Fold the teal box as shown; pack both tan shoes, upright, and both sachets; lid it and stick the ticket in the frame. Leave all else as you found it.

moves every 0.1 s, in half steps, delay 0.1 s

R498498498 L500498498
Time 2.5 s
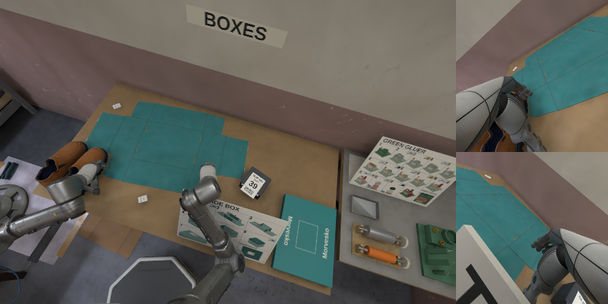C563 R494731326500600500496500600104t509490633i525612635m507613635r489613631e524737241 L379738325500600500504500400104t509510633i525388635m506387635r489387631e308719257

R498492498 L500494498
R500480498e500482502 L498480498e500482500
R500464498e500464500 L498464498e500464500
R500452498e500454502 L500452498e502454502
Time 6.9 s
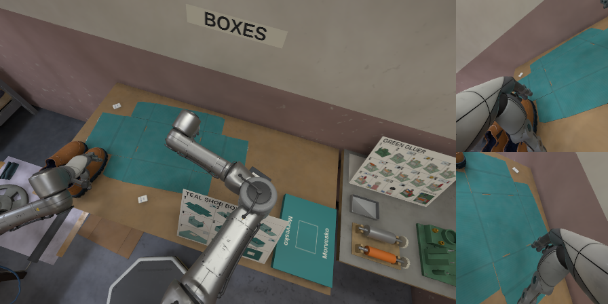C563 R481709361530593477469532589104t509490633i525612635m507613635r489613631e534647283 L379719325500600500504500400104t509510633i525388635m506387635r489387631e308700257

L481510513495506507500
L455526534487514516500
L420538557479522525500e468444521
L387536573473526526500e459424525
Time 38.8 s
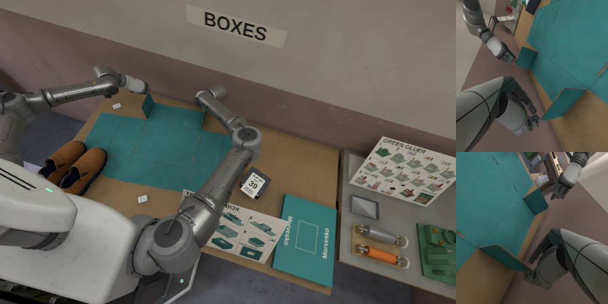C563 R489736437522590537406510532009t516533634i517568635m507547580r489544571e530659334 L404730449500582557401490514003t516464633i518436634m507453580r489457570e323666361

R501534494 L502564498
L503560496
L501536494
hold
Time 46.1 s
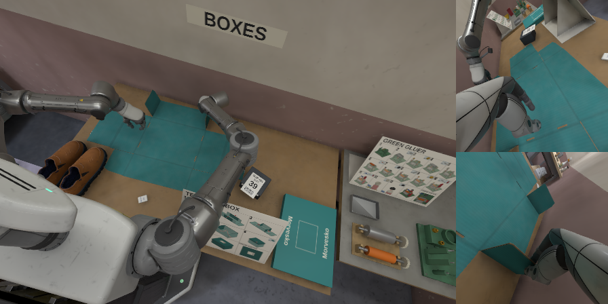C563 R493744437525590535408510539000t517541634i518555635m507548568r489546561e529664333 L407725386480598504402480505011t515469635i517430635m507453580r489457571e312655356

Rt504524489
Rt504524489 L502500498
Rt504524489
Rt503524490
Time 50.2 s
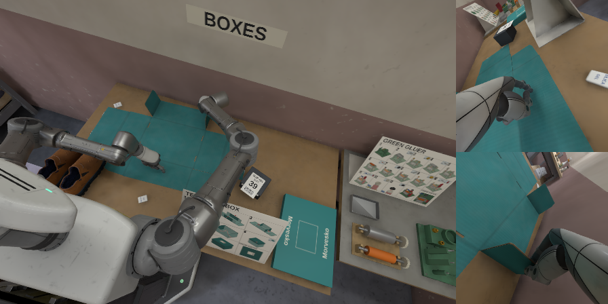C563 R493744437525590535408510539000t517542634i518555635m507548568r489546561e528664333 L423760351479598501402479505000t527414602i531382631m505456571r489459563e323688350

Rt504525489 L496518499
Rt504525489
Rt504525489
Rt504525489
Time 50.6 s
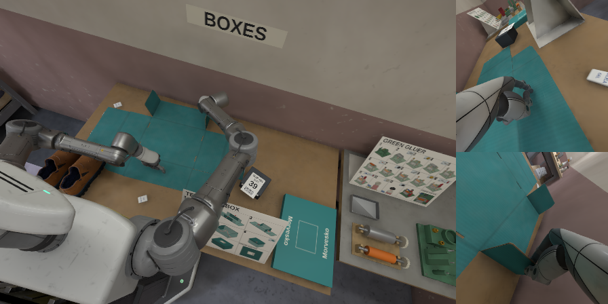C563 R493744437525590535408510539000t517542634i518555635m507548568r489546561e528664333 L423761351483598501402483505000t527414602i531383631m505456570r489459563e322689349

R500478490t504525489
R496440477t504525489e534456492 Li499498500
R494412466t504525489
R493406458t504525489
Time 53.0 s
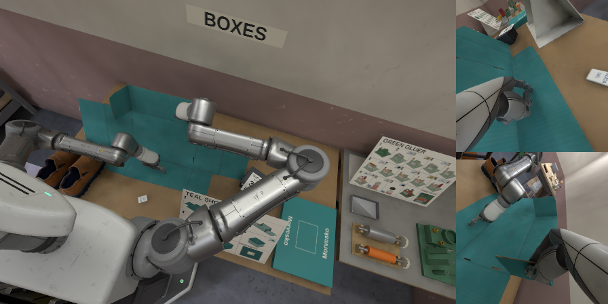C563 R479684376525590536408510539000t517542634i518555635m507548568r489546561e563628302 L423761351483599500402483506000t527414602i531381630m505456570r489459563e322689349

R522542589t504525489
R523546586t504525489 Li498498500
R522552581t504525489 L498490498
R520554577t504525489 L498450498
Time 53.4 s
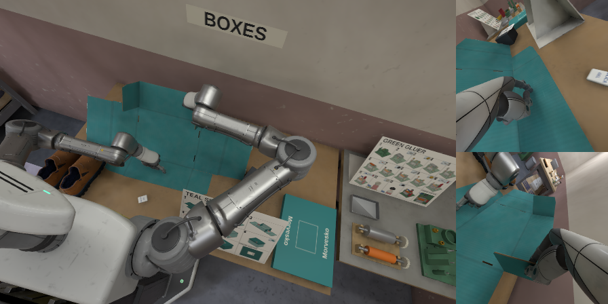C563 R484692395525590535408510539000t517542634i518555635m507548568r489546561e558632310 L423761351483599500402483506000t527414602i531381631m505456570r489459563e322689349

R519558573t504525489 L500414500i500501500
R518564568t504525489 L496400497i501502500
R517570564t504525489 L482408497500504500500
R515574562t504525489 L464426497499512496500i501501500
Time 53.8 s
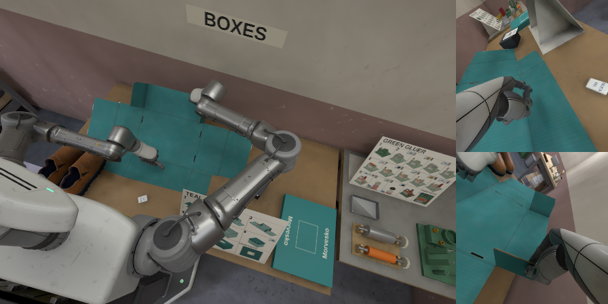C563 R488705412525591534408510539000t517542634i518555635m507548568r489546561e552639318 L423746351480598501402480505000t527414602i530380631m505456570r489459563e321680353

R514576557t504525489e456546539 L449450499499518492500
R513580549t504525489e457546533 L437472499498524487500
R510578543t504525489e455550532 L427488497499528486500
R510576536t504525489e456552527 L421496496499530486500
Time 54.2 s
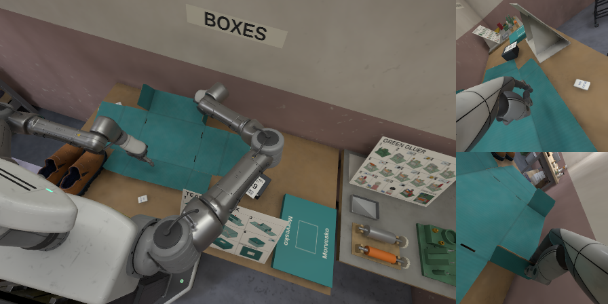C563 R491722425524591534408510539000t517542634i518555635m507548568r489546561e543649326 L413735351486599503403486518000t527414602i531381631m505456570r489459563e309667351

R509568528t504525489i504478490e459548523 L419500497497530485500
R509556520t504525489 L421500500497530485500
R505542515t504525489 L419500499497530483500
R504530509 L419500499499530484500
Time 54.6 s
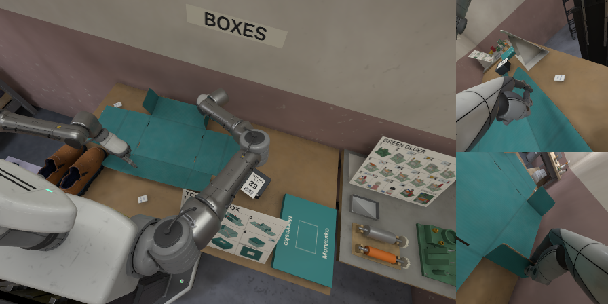C563 R492738432524591534408510539000t517542634i519555636m507548568r489546561e535659330 L394735351501600504410499543000t527414602i531381631m505456570r489459563e293649339

R504516503 L439498499498524487500
R502506500 L474498499
hold
hold
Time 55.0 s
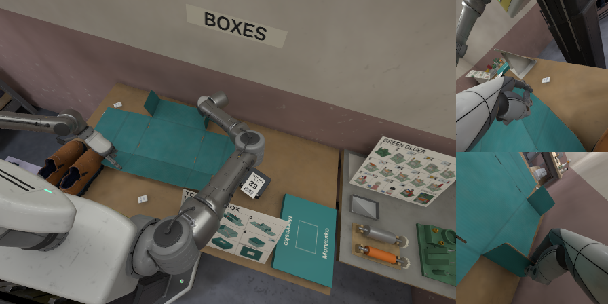C563 R492741433525590535408510539000t517542634i519555636m507548568r489546561e533661331 L384735351509600503416506554000t527414602i531381631m505456570r489459563e289645335

R503498496
L501498496
Rt502513495i501488495
Rt500501500i500499500
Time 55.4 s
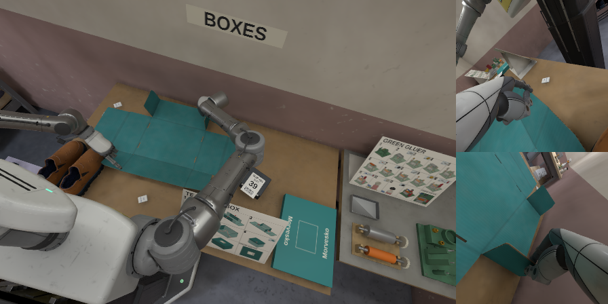C563 R493741433525590535408510539000t517542634i519555636m507548568r489546561e533661331 L384735351509600502416506554000t527414602i531381631m505456570r489459563e289645335

Rt500499500i500501500
hold
Rt500500499i500501500
Rt500501499i500503500
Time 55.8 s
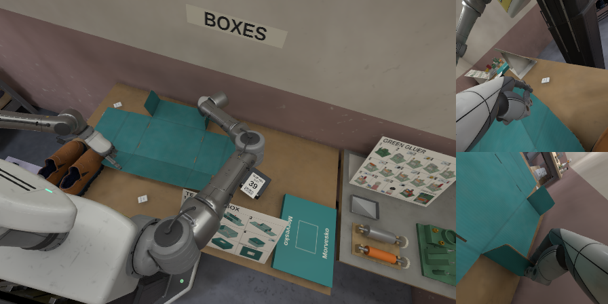C563 R493741433525590535408510539000t517539634i518555635m507548568r489546561e533661331 L384735351509600502416506554000t527414602i531381631m505456570r489459563e289645335

Rt500498499i500508500m500500501
Rt499493500i498517499m500499506r500498505
Rt498488500i497523499m500498508r500497507
Rt498488500i498516499m500499508r500498508
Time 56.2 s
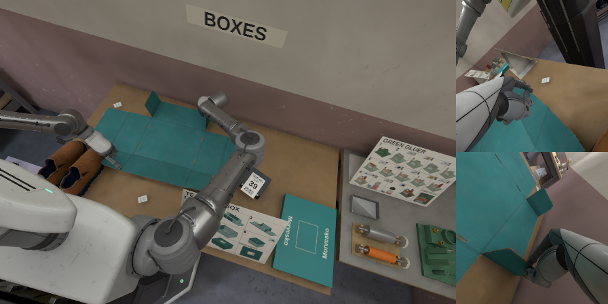C563 R493741433525590535408510539002t516536634i518560635m507548569r489546561e533661331 L384735351509600502416506554000t527414602i531381631m505456570r489459563e289645335

Rt498489500i499510500m500501504r500499506
Rt498490500i500506500m500500502
Rt498489500i500508501m500500502r500500502
Rt498489500i500510501m500499503
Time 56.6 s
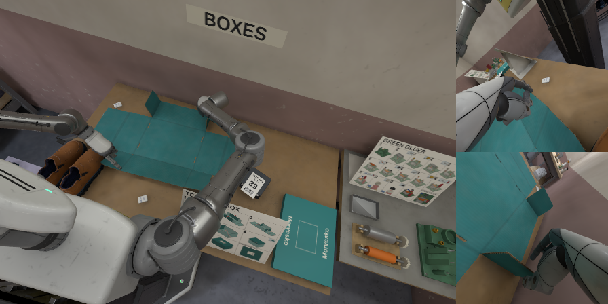C563 R493741433525590535408510539025t514522634i516579635m507548577r489543570e533661331 L384735351509600502416506554000t527414602i531381631m505456570r489459563e289645335

Rt498489500i500510500
Rt499494500i500507500
Rt500498500
Rt500501500
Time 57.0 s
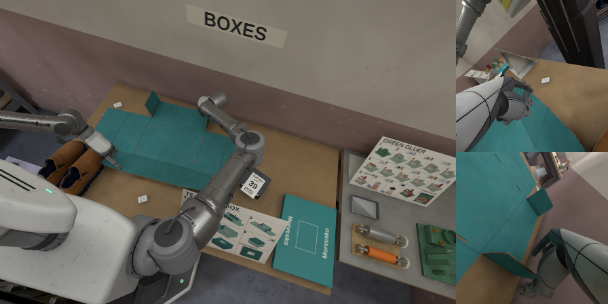C563 R493741433525590535408510539043t512509634i516590635m507547580r489543571e533661331 L384735351509600502416506554000t527414602i531381631m505456570r489459563e289645335

hold
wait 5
R501478496
R501442496
R497418493
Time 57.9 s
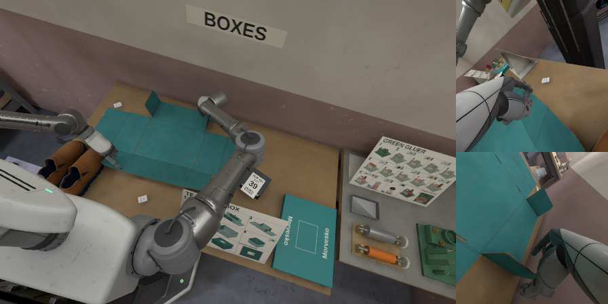C563 R493739433525590535408510539043t512510634i516592636m507547580r489543571e534660331 L384735351509600502416506554000t527414602i531381631m505456570r489459563e289645335

R490416488498502502500e512450502
R470436476491504506500
R445468457481506515500
R427492444476506520500
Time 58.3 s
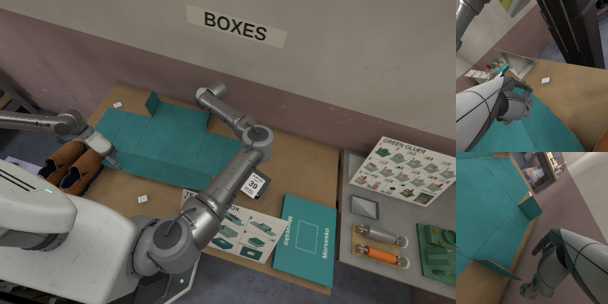C563 R489723431524591533409509540043t512510634i516592636m507547580r489543571e538650330 L384735351509600502416506554000t527414602i531381631m505456570r489459563e289645335

R421498441474506522500
R421502441474508522500e486504510
R421506441474508522500e484506511
R432524447476506518500
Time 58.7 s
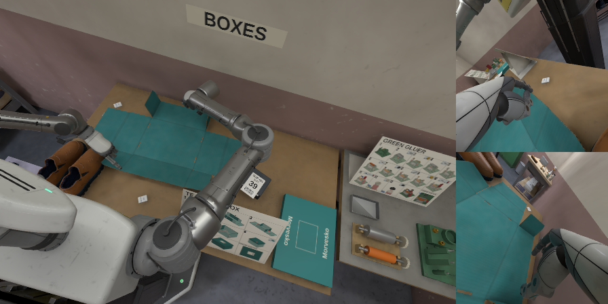C563 R472723418511598514410503544043t512510634i516592636m507547580r489543571e537649331 L384735351509600502416506554000t527414602i531381631m505456570r489459563e289645335

R451552458483506515500
R472576477490504510500
R494592491
R506600499 L499516492
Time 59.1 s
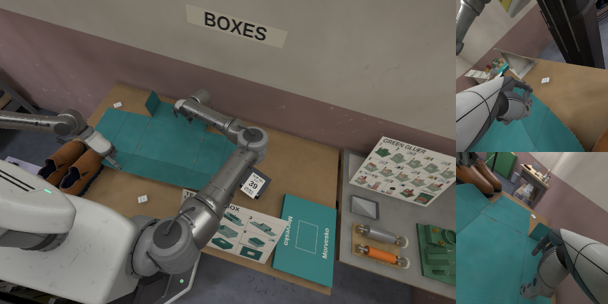C563 R460733409500600501412500547043t512510634i516592636m507547580r489543571e534657331 L384735351509600502416506554000t527414602i531381631m505456570r489459563e289645335

R510602502e465564504 L497546481
R508592501e465554502 L496560477
R506570499 L499556486
R504550499 L499548494
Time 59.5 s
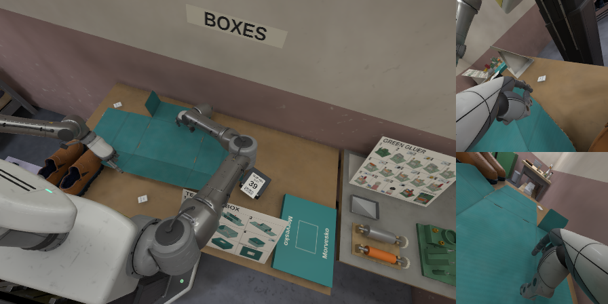C563 R461755410500600500412500547043t512510634i516592636m507547580r489543571e528670331 L383743348509600502416506554000t527414602i531381631m505456570r489459563e290650335

R502536498 L501546496
R501524496 L506534511
Rt500501500i500499500 L512516537e522514524
R505518497498500500500t500507500i501492500m500500499r500500499 L515490552
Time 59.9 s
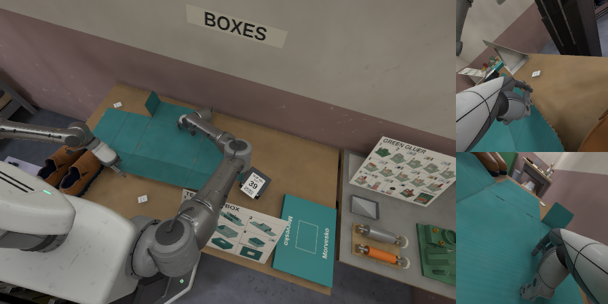C563 R461762410500600501412499547044t512509634i516591635m507547580r489543571e524675331 L383753348509600502416506554000t527414602i531381631m505456570r489459563e292657337

Rt500514499i501486499m500500496r500500497 L514464547
R503518494t501515499i502485499 L512452545
Rt500513500i501488500m500500496r500500497 L513454549i496504502
Rt500509500i501495500m500500497r500500497 L515462554i495504502
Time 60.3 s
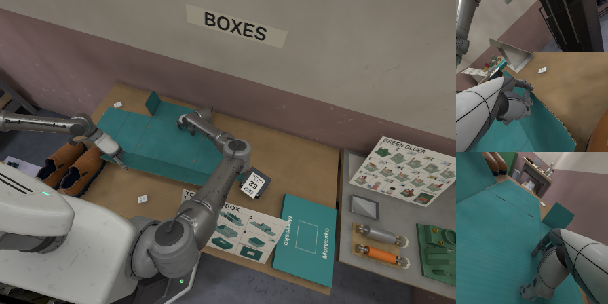C563 R461762410500600500412499548039t512511634i516587635m507547577r489543568e524675331 L385748358509600502417506555000t527414602i535378629m505456570r489459563e295655341

Rt500505500i500499500m500500497r500500497 L516468558i495505502
Rt500503500i500501500m500500497r500501497 L515474560i494506503
Rt500501500i500502500m500501498 L515478560502498502500e528498527
Rm500501500r500501500 L515484562i493506503e531498530
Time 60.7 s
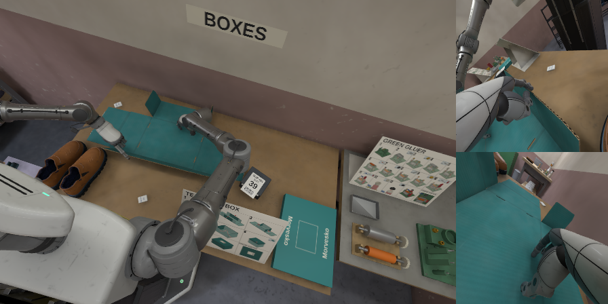C563 R462762410500600500412500547037t513513634i516586635m507547573r489544565e524675331 L388740369510600502417507555000t527414602i535378629m505456570r489459563e298653345

Rt499499500i500503500m500500502r500500502 L515490562i492508503
Ri500503501m500500503 L515496562i493509503
Ri500504501m500500503r500500503 L515502562i495508503
Rm500500503 L515506560i498506503
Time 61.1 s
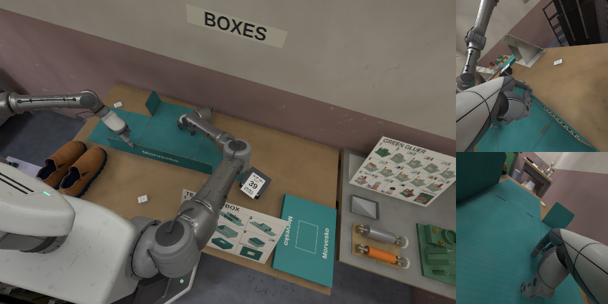C563 R462762410500600500412500547037t512513633i516586635m507547574r489544566e524675331 L391738382509600502417507555000t527414602i529381631m505456570r489459563e304654350

Rt500499501r500500502 L514512557
Rm500500502r500499502 L514520555
L515526552i499504501e542520524
L512528545i500504501e541520522
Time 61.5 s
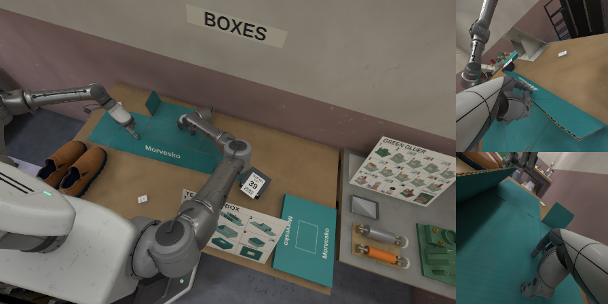C563 R462762410500600500412500548037t512513634i516586635m507547577r489544569e524675331 L395741396509600502417506555000t527414602i529383632m505456570r489459563e315660357

Rt500498500 L510526536e536520517
Rm500500501 L506520523i500503501
Li499502500
Ri500505500 L498494491i497503501
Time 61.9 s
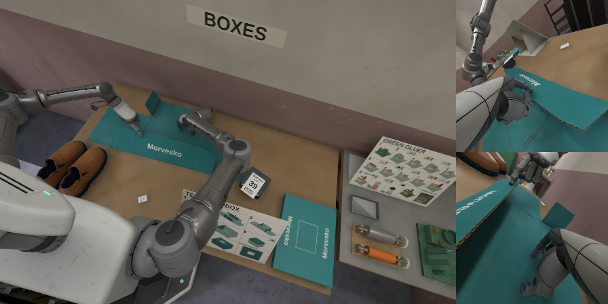C563 R462762410500600500412500548037t512513634i516586635m507547578r489543569e524675331 L396746402509600502417507555000t527414602i532382632m505456570r489459563e320663359

L494474466
Rr500500501 L488464445i497503501
L484464430
L482474421i499501500e450468471
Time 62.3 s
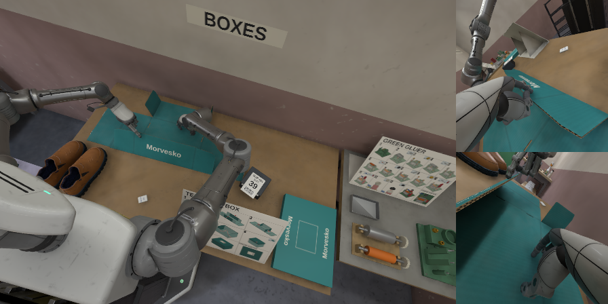C563 R462762410500600500412500548037t512513634i516586635m507547579r489543569e524675331 L395741396509600503417506555000t527414602i530384632m505456570r489459563e313659356

L483486418e455474469
L484496422i500499500e461480470
L484506432
L486508441i501498499
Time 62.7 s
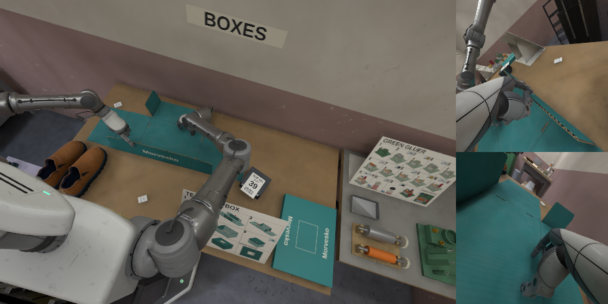C563 R462762410500600500412500548037t512513634i516586635m507547579r489543570e524675331 L391738380508600504416505555000t527414602i529384632m505456570r489459563e303653349

L488506443t500502502i502498499
L489488447
L492458454
L496452469
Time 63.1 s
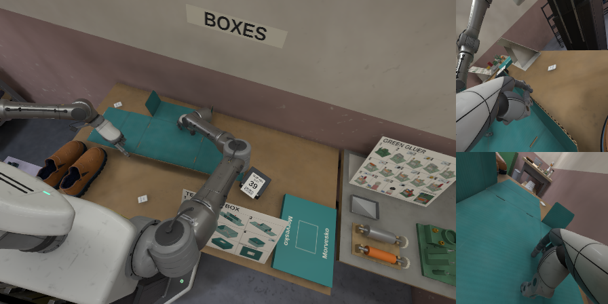C563 R462762410500600500412500548037t512513634i516586635m507547579r489543570e524675331 L388738367508600503416505555000t527415602i531382631m505456570r489459563e297650344

L499474486
hold
hold
hold
